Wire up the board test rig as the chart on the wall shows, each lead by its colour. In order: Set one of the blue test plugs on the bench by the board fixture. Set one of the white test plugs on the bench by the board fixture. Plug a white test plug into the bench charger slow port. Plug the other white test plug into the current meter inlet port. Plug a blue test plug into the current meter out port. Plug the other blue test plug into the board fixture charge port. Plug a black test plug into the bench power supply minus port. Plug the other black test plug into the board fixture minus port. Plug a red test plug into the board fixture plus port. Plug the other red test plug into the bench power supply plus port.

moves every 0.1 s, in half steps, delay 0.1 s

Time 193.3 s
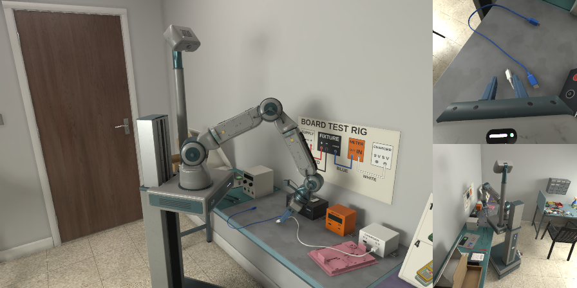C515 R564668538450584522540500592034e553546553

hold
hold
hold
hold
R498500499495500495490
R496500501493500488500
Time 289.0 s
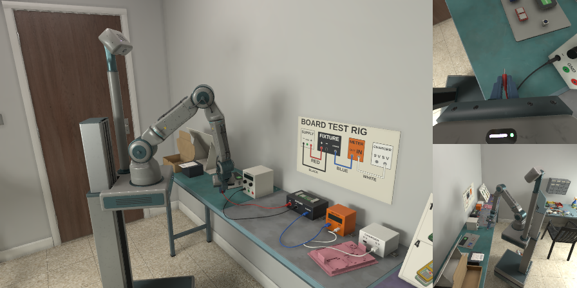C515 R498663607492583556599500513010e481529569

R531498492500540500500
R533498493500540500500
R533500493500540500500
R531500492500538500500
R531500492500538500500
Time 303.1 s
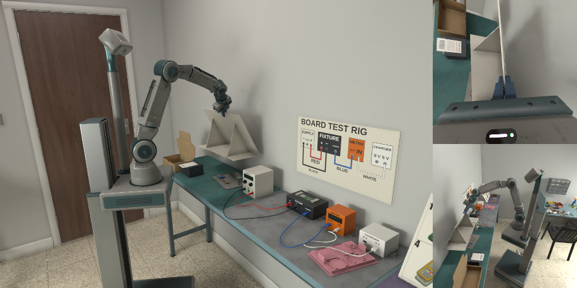C515 R507571685511578562574452547003e439500589

R499480408501474498500
R488486424501466498500
R478492446501456498500
R472496461501446498500
R467498470501442498500
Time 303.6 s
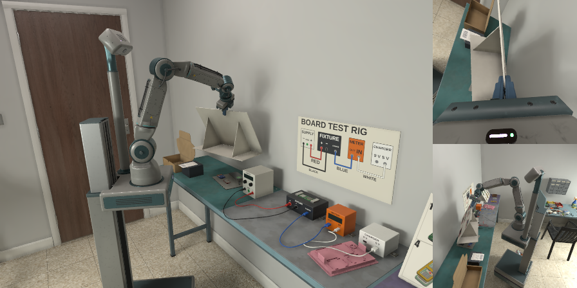C515 R506565661494577564559451565003e436498581

R470500475502442499500
R471500479503442497500
R475500485504442495500
R482502491504442493500
R486502498505444491500
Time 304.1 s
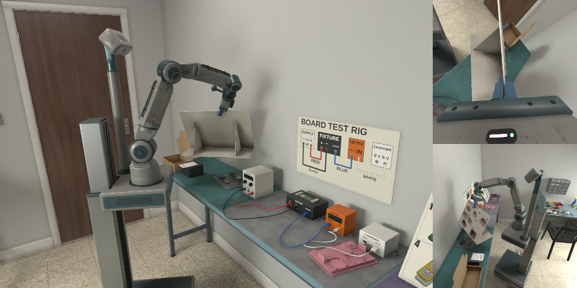C515 R499565655464577552517450585003e445501581

R489500501507444491500
R489500503507444490500
R491500504507444490500
R493500504505444489500
R491500504505442491500
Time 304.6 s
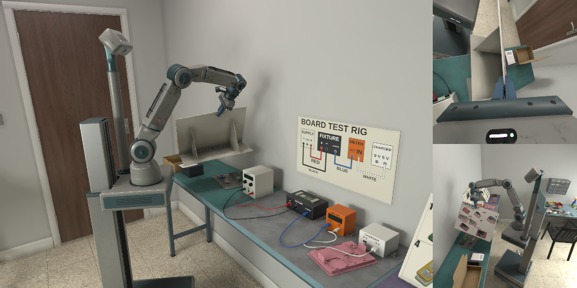C515 R496566655449580532468448580003e455507584

R491502502503444490500
R492502500501444488500
R492500498499444487500
R490500497499444487500
R492500498499448489500
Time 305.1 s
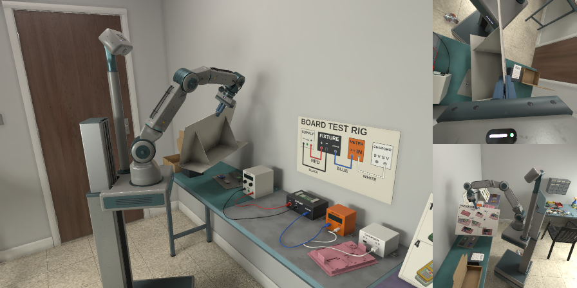C515 R494566655448585503428454552003e461512592

R494498498500468494500
R498498499
hold
hold
hold
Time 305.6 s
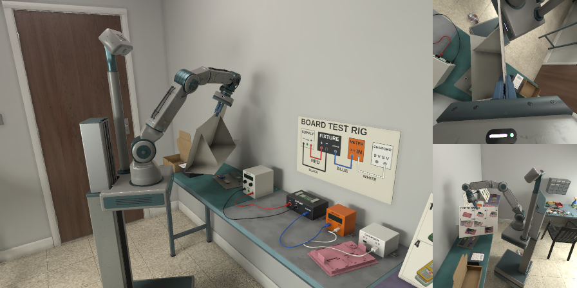C515 R493566655453588490415459532003e461513595

hold
hold
R500500500
hold
hold
hold
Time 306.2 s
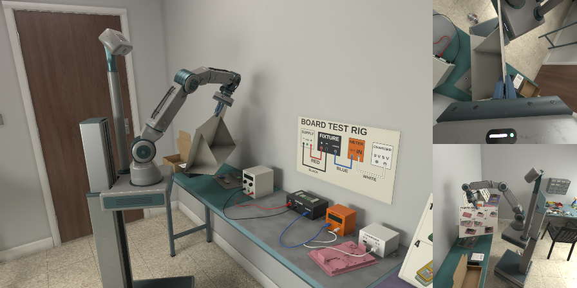C515 R493567655453588490415459533003e461513595

R496500491499476498500
R495502480493452494500
R494504471490442491500
R496506463490444493500
R497506451489446495500
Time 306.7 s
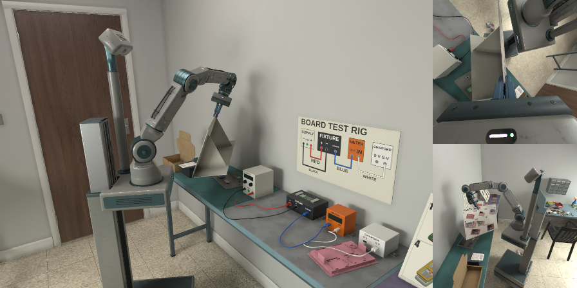C515 R492568650464589472407464506003e460513597

R501506444487446496500
R509508440486452498500
R518508435488458499500
R534508424489466501500e493486467
R545506415491472504500e498490462
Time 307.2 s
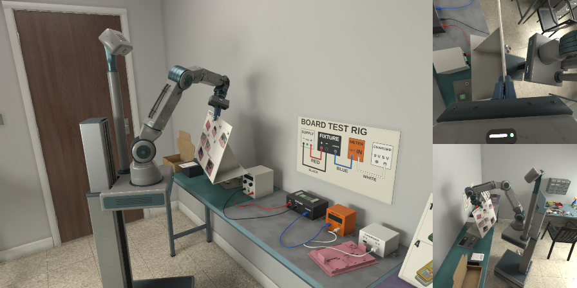C515 R495570635484585450412465469003e455508594

R555508408490480506500e504494464
R560506405490484506500e505498466
R563506403490486506500e507500467
R565506404492486506500e510504465
R565506404495490505500
